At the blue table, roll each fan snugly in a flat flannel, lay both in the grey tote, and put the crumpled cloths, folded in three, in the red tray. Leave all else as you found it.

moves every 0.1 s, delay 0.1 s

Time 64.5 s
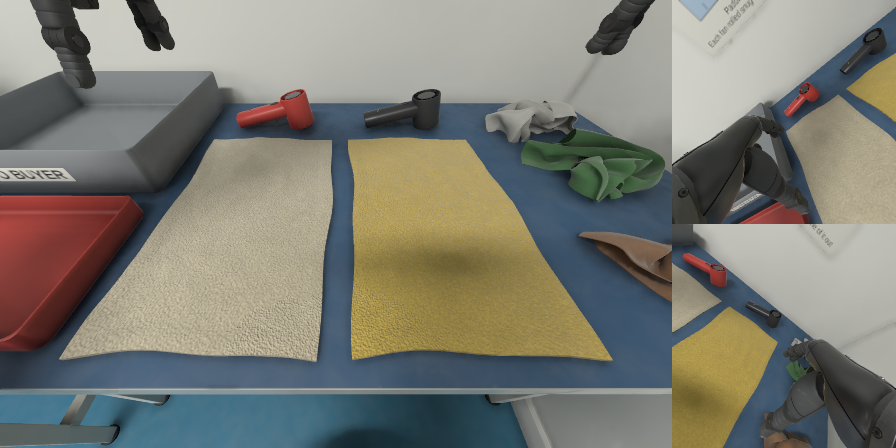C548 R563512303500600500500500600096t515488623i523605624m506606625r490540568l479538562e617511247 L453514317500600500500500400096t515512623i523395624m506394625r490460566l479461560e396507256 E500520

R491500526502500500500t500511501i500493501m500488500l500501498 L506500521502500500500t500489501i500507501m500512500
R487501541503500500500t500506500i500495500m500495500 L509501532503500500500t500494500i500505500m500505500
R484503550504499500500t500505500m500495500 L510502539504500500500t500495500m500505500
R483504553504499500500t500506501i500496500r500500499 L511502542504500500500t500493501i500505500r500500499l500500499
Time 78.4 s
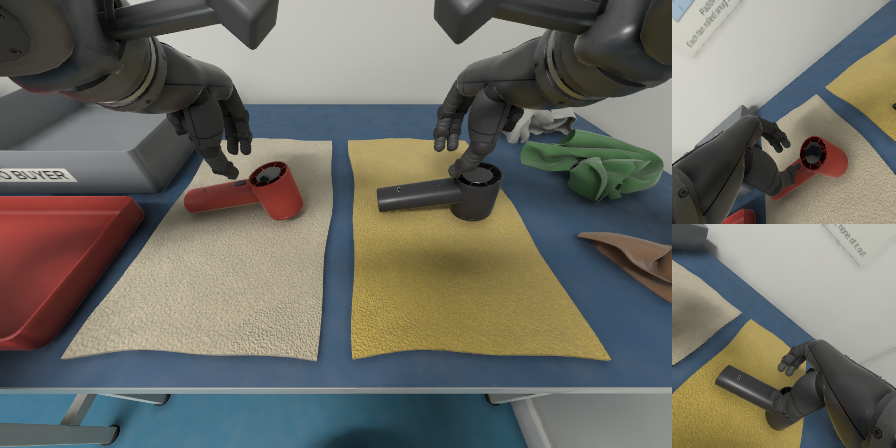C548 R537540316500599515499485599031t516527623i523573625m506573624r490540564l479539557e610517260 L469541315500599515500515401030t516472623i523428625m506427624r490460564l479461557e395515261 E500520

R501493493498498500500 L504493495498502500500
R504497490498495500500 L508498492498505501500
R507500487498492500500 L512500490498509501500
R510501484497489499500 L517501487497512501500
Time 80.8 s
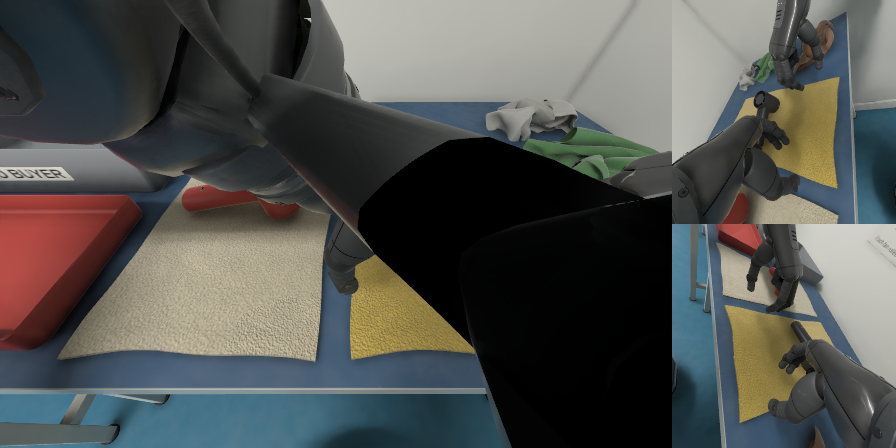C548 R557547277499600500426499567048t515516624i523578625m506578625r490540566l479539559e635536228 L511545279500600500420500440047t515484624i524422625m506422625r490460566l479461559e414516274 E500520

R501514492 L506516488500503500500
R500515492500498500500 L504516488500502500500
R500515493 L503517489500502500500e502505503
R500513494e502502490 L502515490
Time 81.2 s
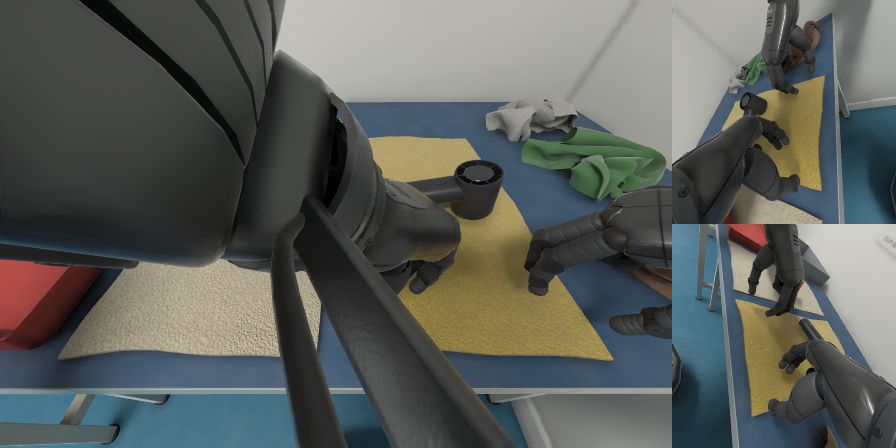C548 R557553274499600500424499565048t515516624i523578625m506578625r490540566l479539559e636539223 L513552275499600500417499444047t515484624i524422625m506422625r490460566l479461559e416518275 E500520

R499511496 L501513492
R499506497 L500507494
hold
hold
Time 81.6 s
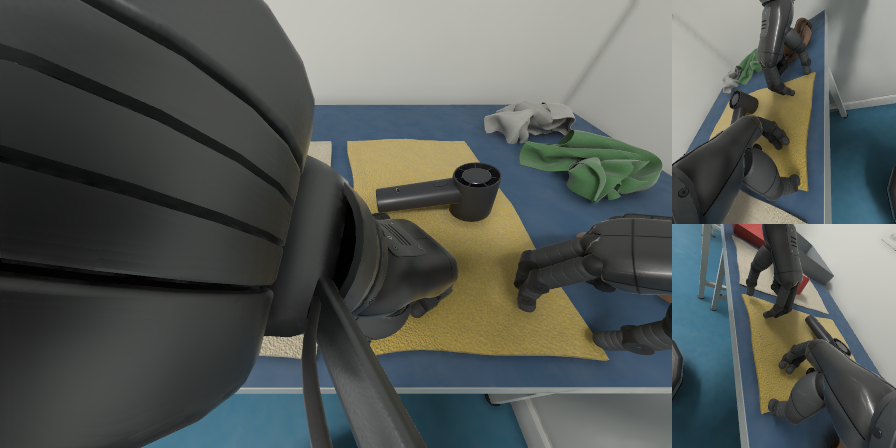C548 R557558273499600500423499564048t515516624i523578625m506578625r490540566l479539559e637541220 L514558272499600500417499445047t515484624i524422625m506422625r490460566l479461559e417519276 E500520

hold
hold
R499499499 L499499499
R499500499 L499500499
R499502499 L499502499
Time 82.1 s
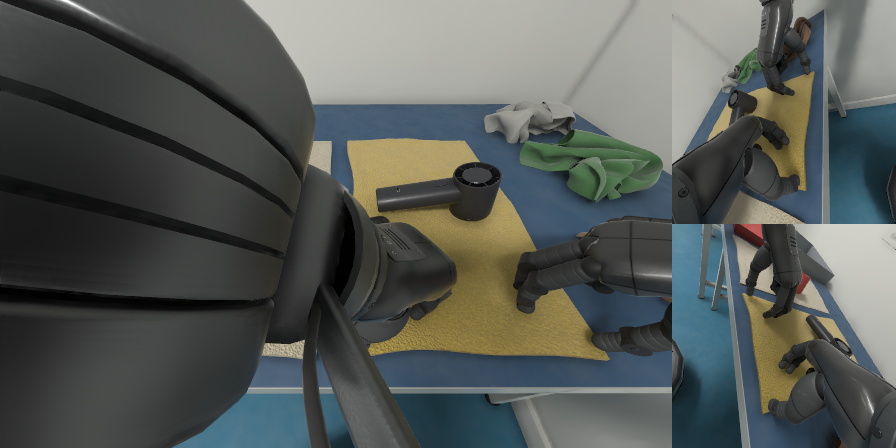C548 R557558273499600500423499564048t515516624i523578625m506578625r490540566l479539559e637541220 L514558272499600500417499445047t515484624i524422625m506422625r490460566l479461559e417520276 E500520

R499502499 L499503499
R499502499 L499503499
R499502499 L499503499
R499503499 L499503499
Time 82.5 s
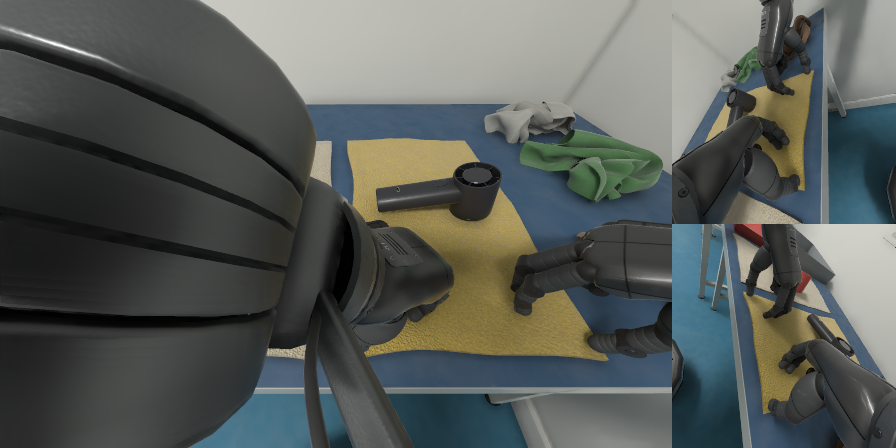C548 R557560273499600500423499564048t515516624i523578625m506578625r490540566l479539559e637541219 L514560272500600500417499445047t515484624i524422625m506422625r490460566l479461559e417520277 E500520

R499503499 L499503499
R499502499 L499503499
Lm500500501
Ri500500501m501500501 Lt500501501
Rt501499500
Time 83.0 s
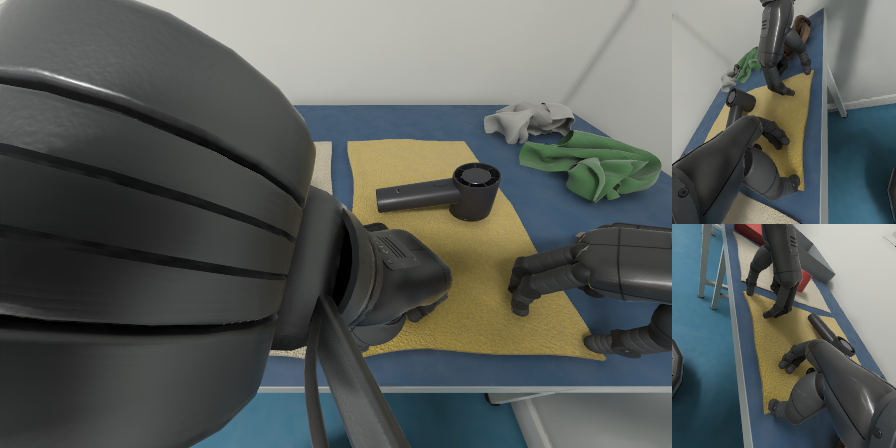C548 R557561273499600500423499564048t514516624i523578625m506578625r490540566l479539559e638542219 L514560272500600500417500445047t515484624i523422625m506422625r490460566l479461559e416521277 E500520

Ri501500501 Li500499501
R499502499
R499502499t500505500i500494500m500495500 L499502499t500495500i500504500m500505500
R498501500 L500502500i500505500
R497501501499499499500i500493500m500495500 L501502501t500495500i500506500m500505500
R497501501t500501500i500492499m500494499 L502502501t500494500i500506500m500505500
R497501501i500492499m500494500 L502502501t500494500i500506500m500505500
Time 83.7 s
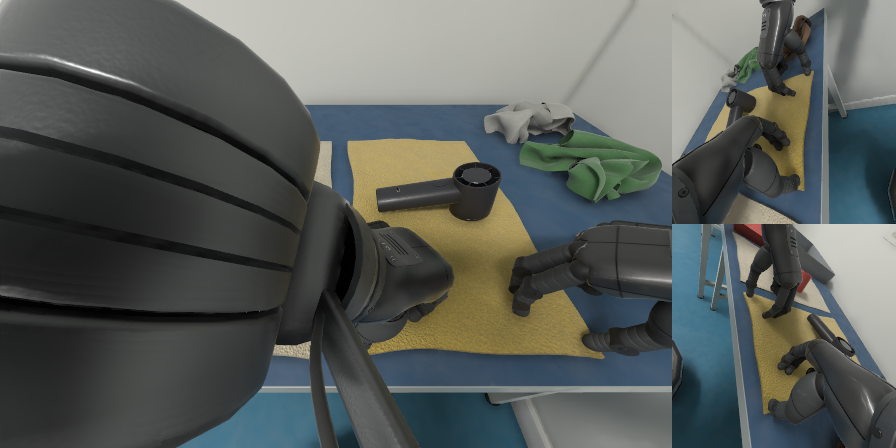C548 R557560274499600500423499564044t515516624i524575626m506575626r490540566l479539559e637541220 L514560273500600500417500445044t515484625i524425626m506425625r490460566l479461559e417521277 E500520

R497502500i500492499m500495500 L502502501t500493500i500507500m500505500
R497501500m500495500 L502502501t500492499i500507499m500505499
R497501500i499494500m500494500 L502502501t500492499i500508499m500506500
R496501501t500502500i499494500 L502502501t500492499i500507499m500505500
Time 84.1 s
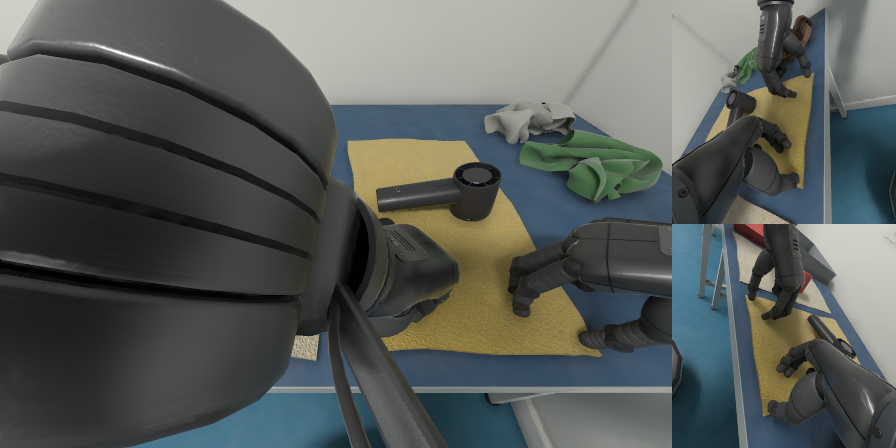C548 R556560274500600500423500564042t515513624i524570626m507570626r490540566l479539559e637541222 L516560273500600500417500445036t515480625i524430626m506430625r490460566l479461559e418521277 E500520

R496502501i500493500m500494500 Lm500505500
R497502501i500493499m500494499 L501502500t500494500i500506500m500505500
R497501501i500493500m500494500 L502502500t500494500m500505500
R497502501i500493500m500494500 L502502501t500494500i500506500m500506500
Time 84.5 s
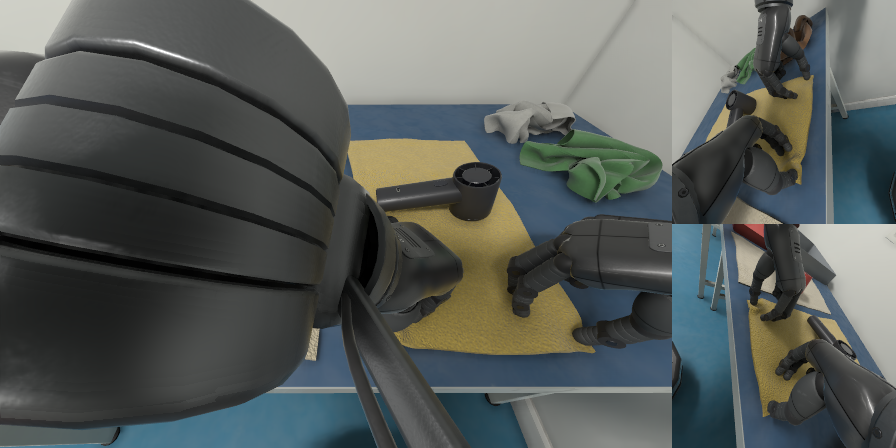C548 R555560275500600500423499564036t515513624i524564626m507565626r490540566l479539559e637541223 L517560274500600500417500445025t515475625i524436626m506434626r490460566l479461559e419521278 E500520

R497502500i500493499m500494500 L502503501t500492499i500507499m500506499
R497502500i499491499m500494499 Lt500491499i500507499m500506499
R498502499i499492499m500493499 Lt500494499i500507499m500506499
Ri499497499 L500502499t501496499i499506500m500505500
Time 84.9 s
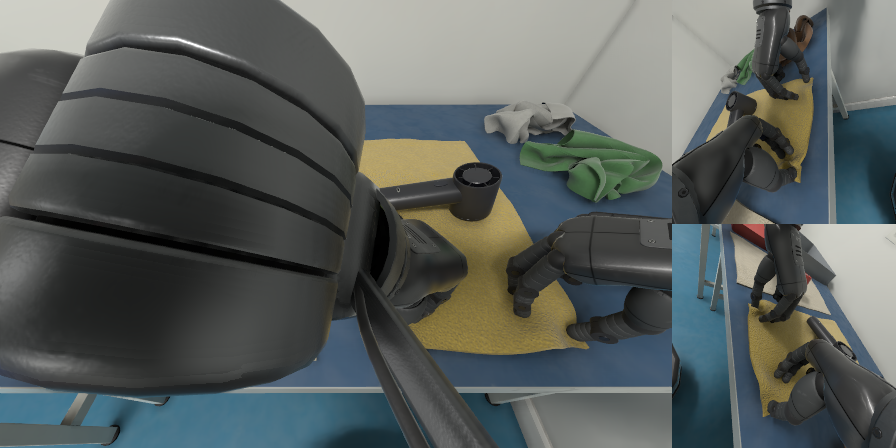C548 R554560276499600500423499564031t515513624i524558626m507559626r490540566l479539559e636540225 L518560275500600500417500445017t514473625i524442626m507440625r490460566l479461559e420521278 E500520

Rm500494500 Li499506500m500505500
Rm499494500 Li499501499m500505500
Rt501506500i500497499m499498499 Lm500506500
Rt501519497i499491497m499492495r500500499l500500499 Lm500506500
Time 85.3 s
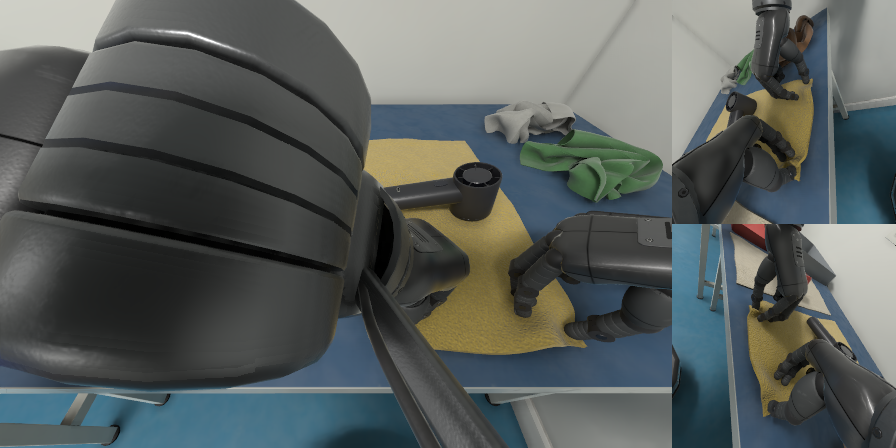C548 R554560276499600500423499564027t514514624i524557626m507555627r490540566l479539559e636540225 L518560275500600500417500445010t515471625i524445626m507445626r490460566l479461559e420521278 E500520

Rt503531493i497485495m499486492r500500497l501500497 Lt500497500i500501500m500502499
Rt504537488i496482492m498482490 Lt501485496i499507498m499507496r500500499l500500499
Ri496484493m498486493r500500497l501501497 Lt503472490i497514495m498513492r500500497l500500497
Rt503527489i497485493r500500497l501501497 Lt504465484i496518492m498518490l501500497
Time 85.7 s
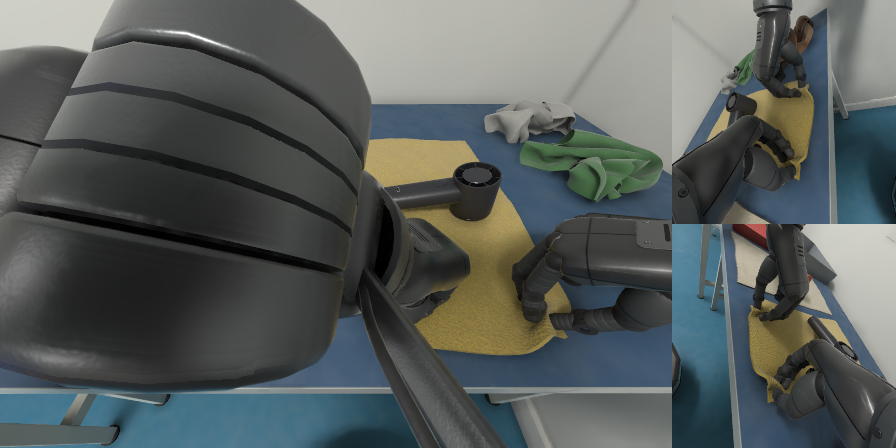C548 R554560276500600500423500563003t515531622i522549624m507548622r490540564l479539557e636540225 L518560275500600500417500445006t515468624i524446625m507447626r490460566l479461559e420521278 E500520

Rt504528489i498484494m497485493 Lr500500497
Rt504529488i496484493m498484492r500500497l500500498 Lr500500497l501499498
Rt504531487i494483492m497483491l500500498 Li498517492l501499498
Rt504533487r500501497l500500498 Lt505469485m499517490r500500497l500500498
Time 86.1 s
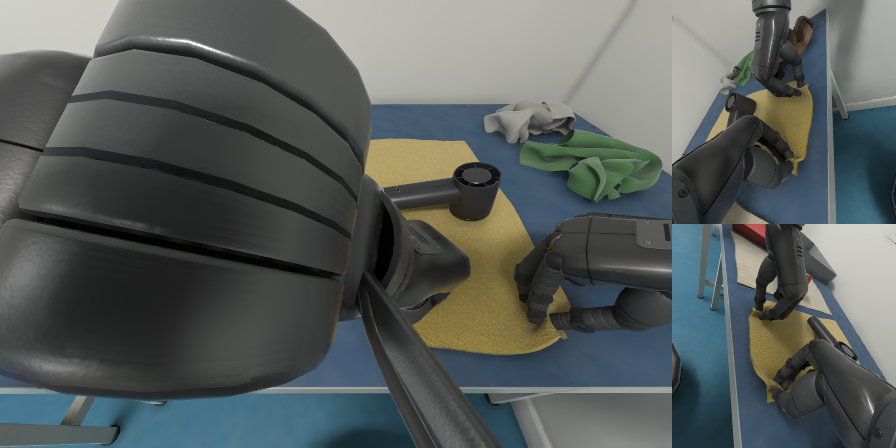C548 R554560276500600500423500564001t515530623i523546624m506547624r490540560l479540554e636540225 L518560275500600500416500445000t514463623i521448625m505449625r490460562l479461556e420521278 E500520

R500500499t504533486l500501498 L497501499r500500497l500500498
R500497500499500500500t504535485r500501498 L497498500499500500500m499518490l500500498
R500492502498501500500i494485492r500501498 L498493502498500500500m498518490r500499497l500499498
R500486505496501500500l500501499 L498487505496499500500l500499498
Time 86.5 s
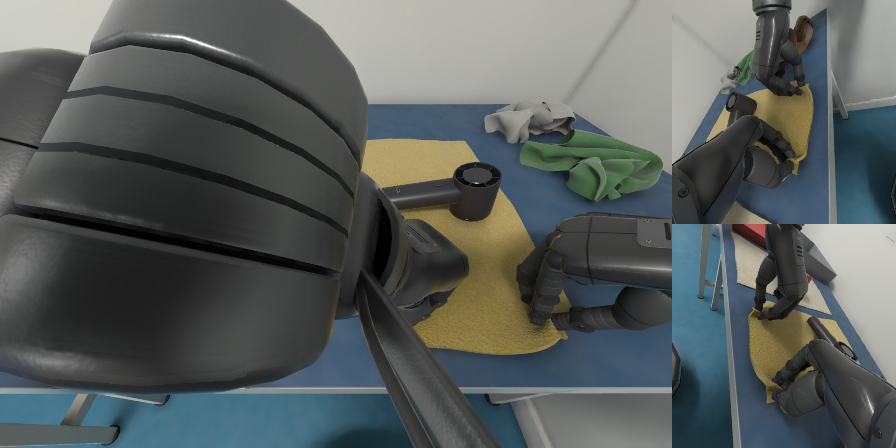C548 R554560276500600500423500564001t515530624i524545624m507546625r490541558l479540552e636540225 L518560275500600500416500445000t515463623i524449625m506448625r490460559l479460553e420521278 E500520

R500481507495501500500r499501499 L497482508495499500500i495517493
R500479509495502499500r499502499 L497480510495498500500t504468484r499499499l500499499
R500480510495502499500 L498481511495498501500i495517492m498518489
R500481512495503499500 L498481511495498501500t504467484i496518492r499498499
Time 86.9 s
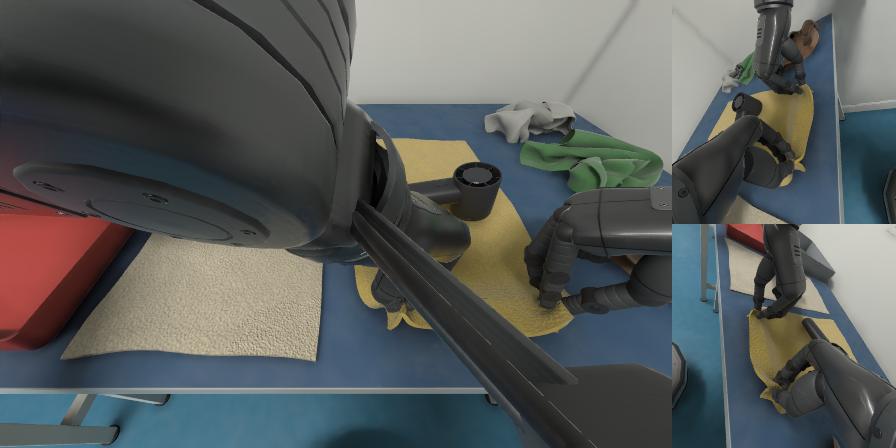C548 R554554278500600494424504565001t515530624i523546624m507546625r490542556l478541551e634538231 L517554277500600494417497444000t515463623i523449625m506450625r490459557l478459551e419520278 E500520

R500481512495503500500 L498482512494497500500
R500481513495503499500 L498482513495497500500
R500482514494503499500 L498482514495496501500t504466483m498519489
R500482515494504499500 L498482515495496501500
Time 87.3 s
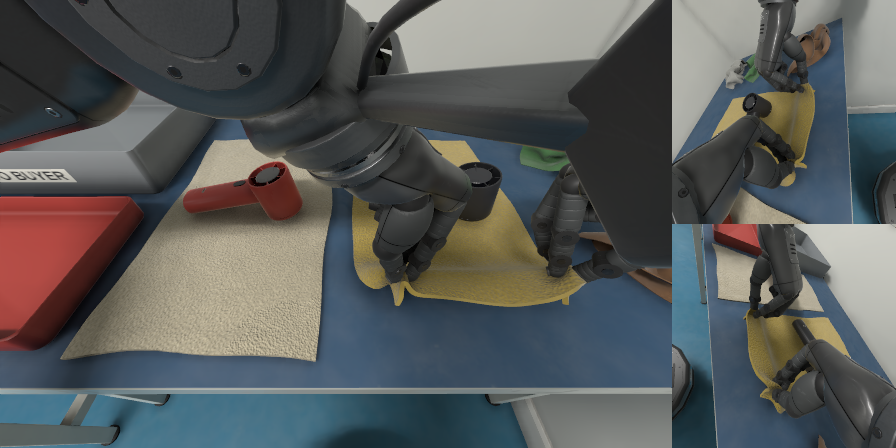C548 R554547283500599487427508567001t515530624i523546624m507546625r490543556l478542551e631534238 L517547282500599486419492442000t515464624i523450626m506450625r490457556l478458551e421519277 E500520

R500483516494504499500 L499482516494495501500
R500483516495505499500 L499484517494494501500
R500485517495505498500 L498485517494494502500
R500487517494505498500e488488516 L498487518494494502500
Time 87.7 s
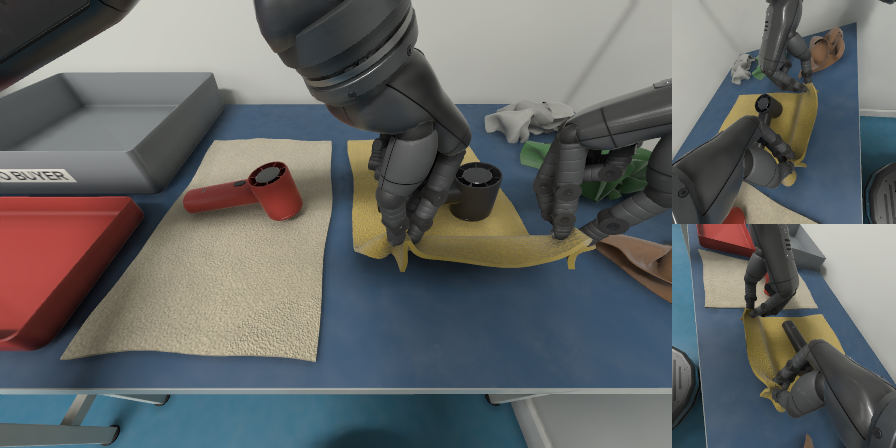C548 R554541289500598479430515570001t515530624i523546624m507546625r490543556l478542551e626530245 L517541288500598479423486438000t515464624i523450625m506450626r490457556l478458551e424517278 E500520

R500489518494506498500e487489516 L498489518494493502500
R500490518493506498500e487489516 L498491519494492502500t505465483
R500492519493506497500e485490516 L498492520494492503500e507498502
R500492520493507497500e489493510 L498493521493492503500i495518491e515495501
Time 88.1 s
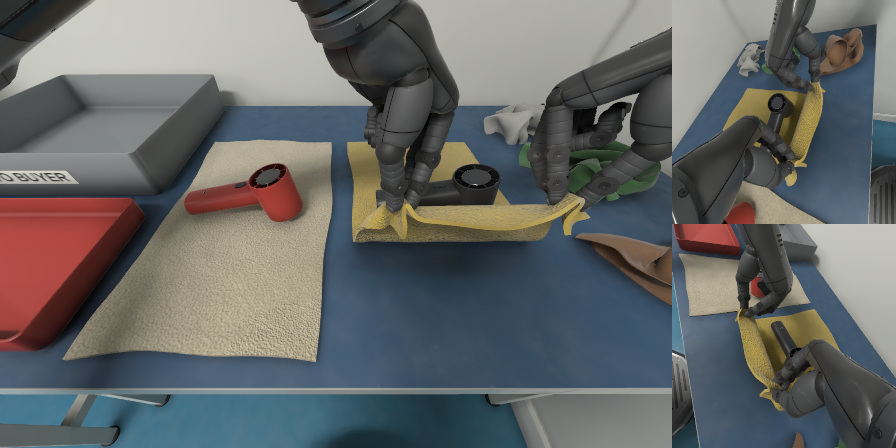C548 R554537296500596471436522574001t515530624i523546624m507546625r490543556l478542551e621527251 L517537295500596471429479432000t515464624i523450625m506450626r490457556l478458551e427516278 E500520

R500493521493507496500e482491517 L498493521493492504500
R500493521493508496500 L498494521493491505500
R500495522492508496500 L498495522492490505500
R500495522492509496500 L498495524492489505500i494517492
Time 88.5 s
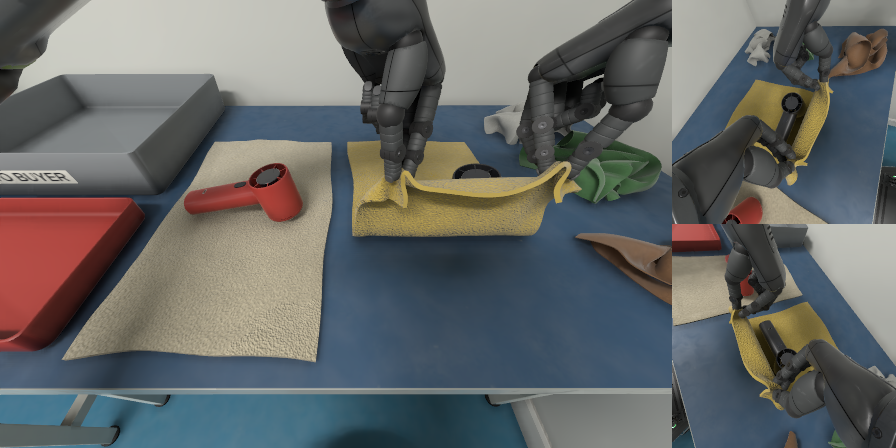C548 R554534303500592462444532576001t514530624i523545624m507546625r490543556l478542551e615522257 L517534302500592461438470428000t515464624i524451625m506450626r490457556l478458551e433513278 E500520

R500496521492508495500 L499496523492489505500
R500497518493507496500 L498498519494491505500
R500498514495506497500 L498499514495493504500m498519489
R499499507 L498499507t505464483
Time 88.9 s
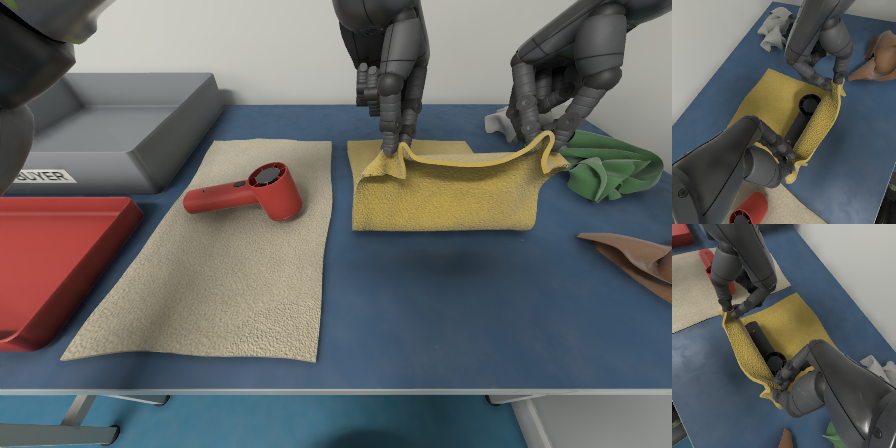C548 R555532311500588452454543578001t514530624i523545624m507546625r490543556l478542551e607519263 L517533311500587452450458424000t515464624i525451625m506450626r490457556l478458551e442512278 E500520

R499499502 L498499502499498501500
R499499499500500499500 Lt505464482i493517491m497520488
Lt505464482i493518491
Lm497520488
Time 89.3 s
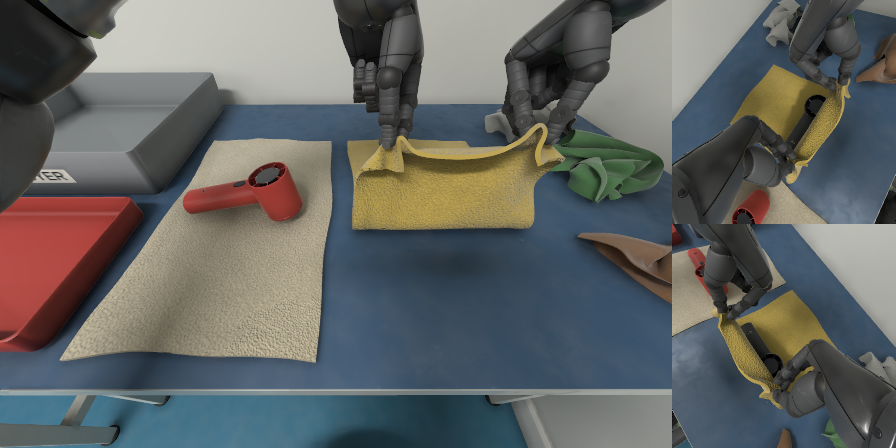C548 R555532313500587450458545578001t514530624i523545624m507546625r490543556l478542551e605518264 L516532313500586449454455424000t515464624i525451625m506450627r490457556l478458551e445511278 E500520

hold
hold
L499499499
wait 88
R500498503499500500500 L499500502
R499499508498500500500 L499500507498499501500
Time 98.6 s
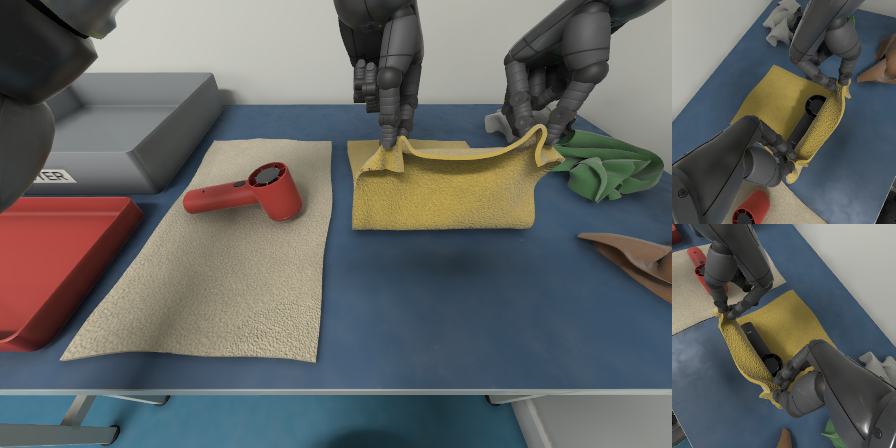C548 R555532313500586450458546578001t514530624i523545624m507546625r490543556l478542551e605518264 L517533313500586449454455424000t515463624i525451625m507450627r490457556l478458551e445511278 E500520

R499500514497500499500 L499502513497498501500
R499502517496500499500 L499503516496498501500
R499502518496500499500 L500505516496498501500e525499498
R499503517496500499500 L500505516497498502500e527498495
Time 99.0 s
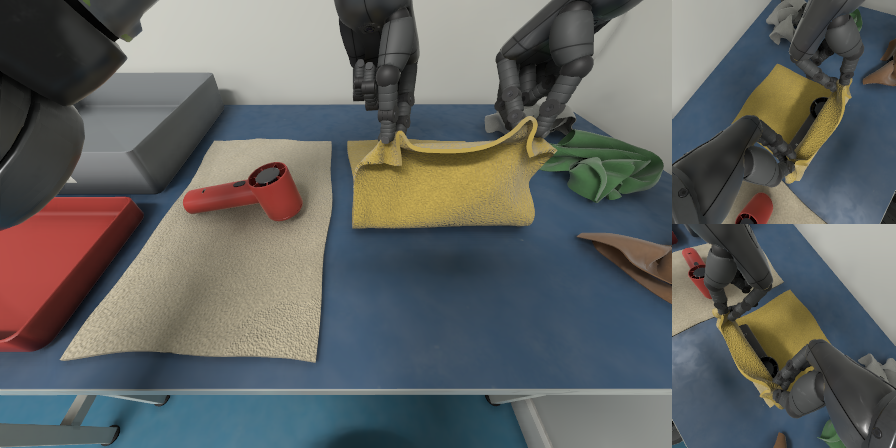C548 R554533318500585447458549577001t514530624i523545624m507546625r490543556l478542551e600517267 L517533317500584446455452424000t515463624i525451625m507450627r490457556l478458551e450512278 E500520

R499503515 L500504515498498501500e527500496
R499504512498501499500 L499504513
R499505510 L498507511
R499507510 L498510510
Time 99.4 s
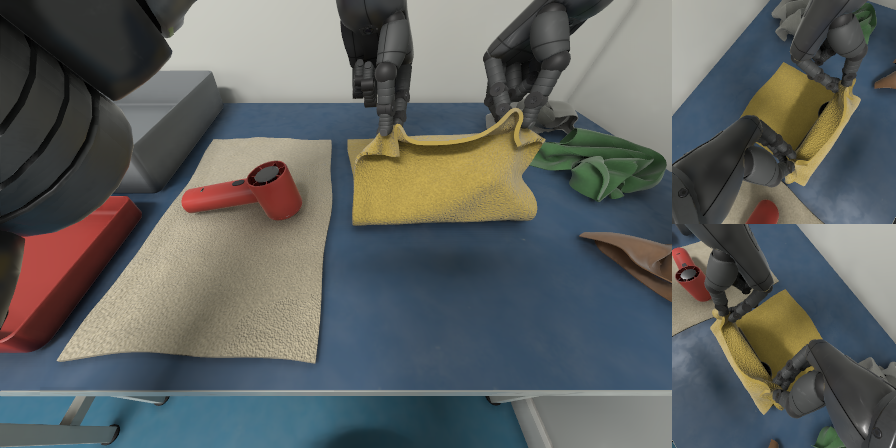C548 R554534324501582443459552575001t514530624i522545624m507546625r490543556l478542551e594517271 L517535323501582443458449425000t515463624i525451625m507450627r490457556l478458551e459511277 E500520

R499508510 L499511510500500501500
R499509509500501499500 L499512509
R499511507 L499514507
R499512506501501499500 L498515507
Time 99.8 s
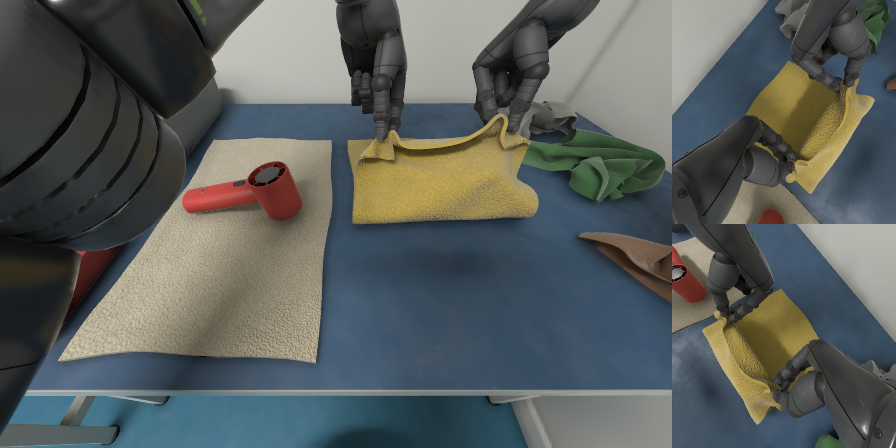C548 R554537328501582442459553574001t514530624i522545624m507546625r490543556l478542551e590518273 L517539328500582443458448426000t515463624i525451625m507450627r490457556l478458551e466514276 E500520

R499514505501501499500 L498516506
R499515504 L498517505
R500514502500501499500 L498515502
R499510501 L498512501
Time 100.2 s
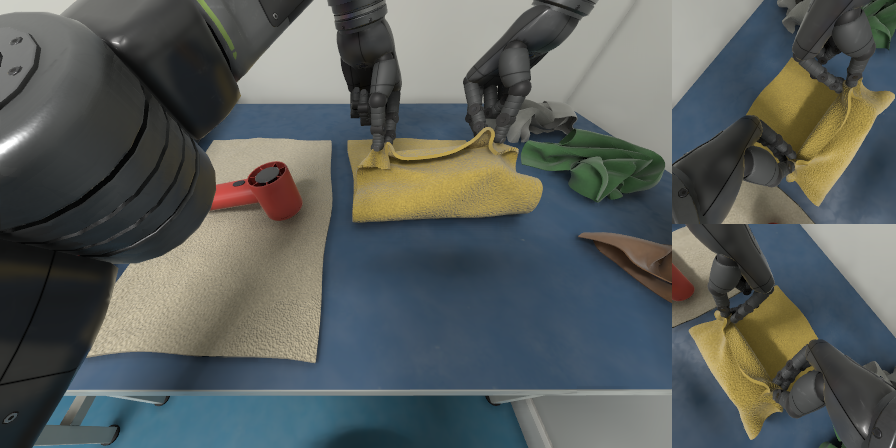C548 R554543331501582443461553575001t514530624i522545624m507546625r490543556l478542551e591520274 L517546331500582443458448425000t515463624i525451625m507450627r490457556l478458551e468518277 E500520

hold
hold
R500499499
hold
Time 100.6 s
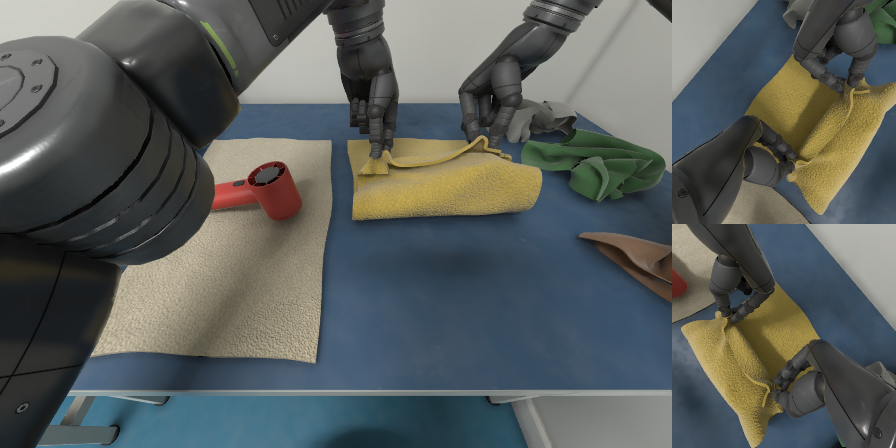C548 R554546332501582443462553576001t514530624i522545624m507546625r490543556l478542551e591522274 L517549332500582443458448425000t515463624i525451625m507450627r490457556l478458551e467519278 E500520

hold
R499500499t505531487i496489494m498488492r500500501l500500501 L498501498t504468485i494515493m497516490r500500501
R499500500500501500500t503516495i500503500m499503498r500499502l501499503 L498502499t502486494i498500499m499501496r500501502l501502502
R499501501t502498500i503523503m500519500r500498505l501498507 L498503499t500507499i499484500m500484498r500502505l501502506
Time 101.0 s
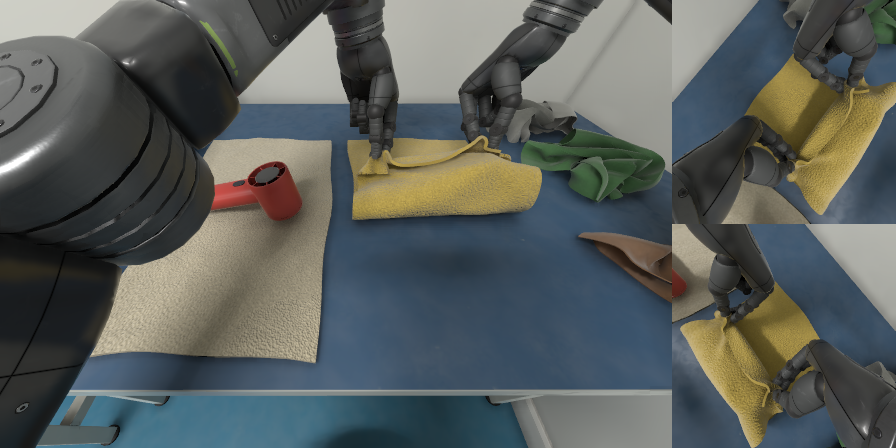C548 R554546332501582443462553576001t514530624i523545624m506546625r490543556l478542551e591522274 L517549332500582443458448425000t515463624i525451625m507450627r490457556l478458551e467519278 E500520

R499502502500501499500t501491501i501526503m500521501r500498508l500498505 L498503500500500499500t500516500i499478500m499481499r500502508l500501505
R498503502500501499500t500485502i500521500m500523501l500499503 L498504500t500520501i499479499m499479500r500501507l500501503
R498502501t499490501m500512501r500499505l500500502 L498504500t499512501i499488500m500489501l500500502
R498502501500501500500t500497500i499503499m500505500r500500502 L498503499500500500500t500503500i500497500m500496500r500500502
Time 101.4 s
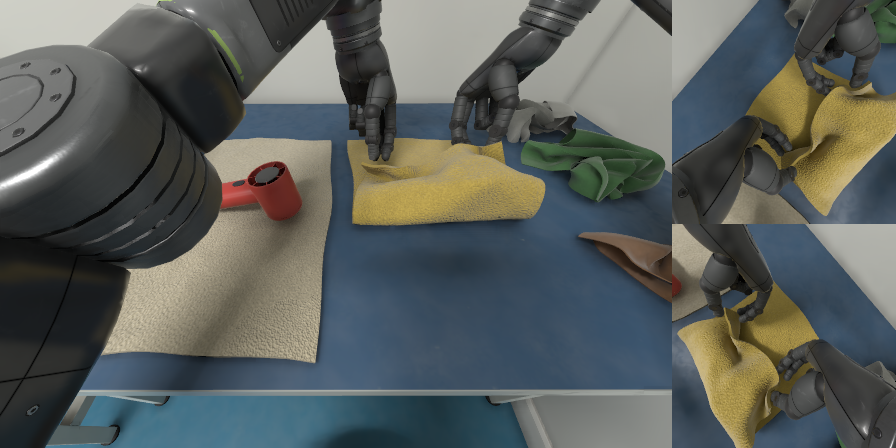C548 R554547333501582443463554576030t515524624i525569627m506568625r490541564l478539557e590522275 L517550334500582443458448425030t515476624i524430625m506431625r490460564l478460556e468520278 E500520

Rl501500502 L498502499l500500502
Rm500499500 Lt500499500m500501500
R499499499 Ll501500502
hold
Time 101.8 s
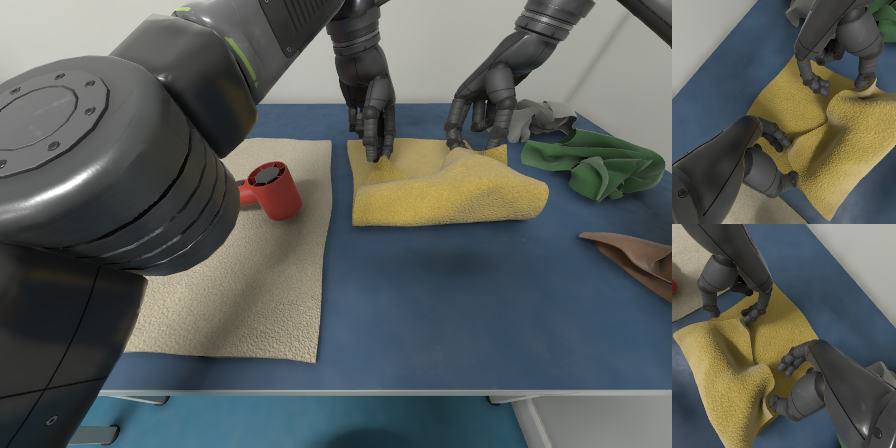C548 R554548333500582442464554576037t515521624i524573625m506573625r490540566l479539559e590523275 L517552334500582443458448425037t515479624i524427625m506427625r490460566l478461558e471521277 E500520

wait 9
R499498498
hold
hold
hold
R499496502502501500500t500498500i500502500m500502500 L497497499503499500500t500502500i500498500m500498500
R500493506504502500500t500492500i500508500m500508500 L496494501507498499500t500508500i500492500m500492500
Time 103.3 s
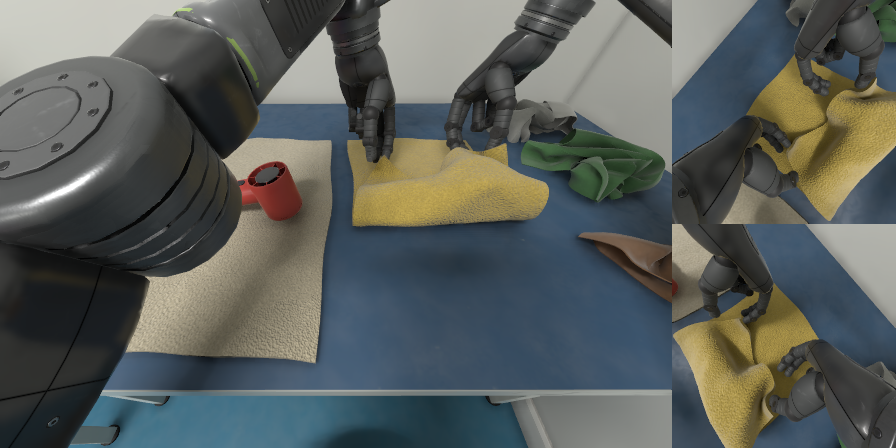C548 R554548333500582443464554576037t515521624i524573625m506572625r490540566l479539559e590523275 L517552334500582443458448425036t515479624i524427625m506427625r490460566l479461560e471521277 E500520

R500488509507503501500t500487500i500513500m500513500 L494490502512496498500t500513500i500487500m500487500
R500485510509504501500t500483500i500516500m500517500 L493488502514495498500t500517500i500484500m500483500
R501483507510505502500t500482500i500517500m500517500 L495486500514495498500t500518500i500483500m500483500e464487500
R501483503510506503500t500482500i500514501m500518500 L498484499512495497500t500518500i500486501m500482500
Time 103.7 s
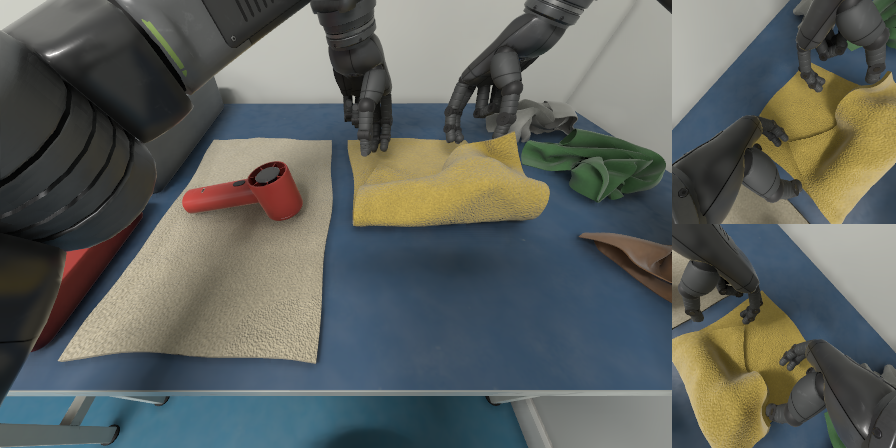C548 R554544338497587450467546582067t515506624i524588626m506588626r490540566l479539559e590521275 L515548337504590456462461416067t515494624i524412626m506412626r490460566l479461560e456518280 E500520

R500482496510506504500t500485498i500512499m500515499 L500483495510494496500t500516498i500488499m500485499
R498482491509507505500i500509498e522497486 L501481493508492494500t500509498i500491498
R496482486509508506500m500504500 L502481490506491493500m500496500
R496483483509509507500t500498500 L503481488505491492500
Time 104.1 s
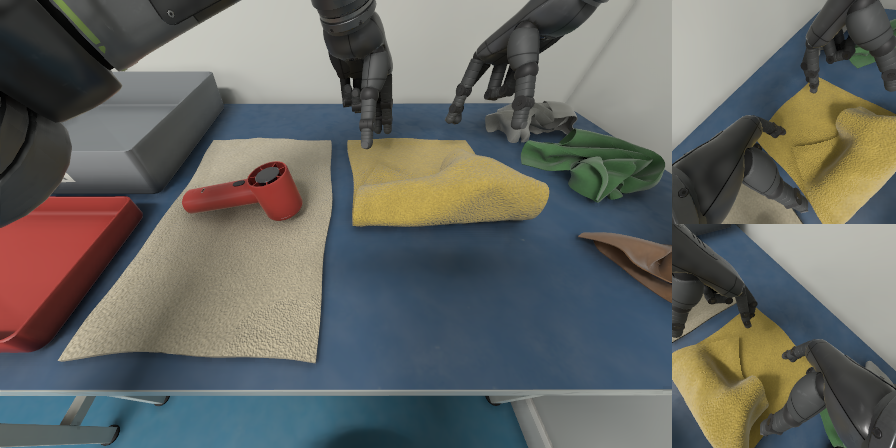C548 R554538337488592462472533590096t515489623i524602626m506605625r490540566l479539559e597519270 L516542336513594469468474409096t515511623i524398626m506394625r490460566l479461560e445513279 E500520

R495486482509508507500 L504485487505492493500
R496490481509507506500 L504489486506493494500
R495494481510506505500 L503494486507494496500
R496497480511505504500 L502498485507495496500
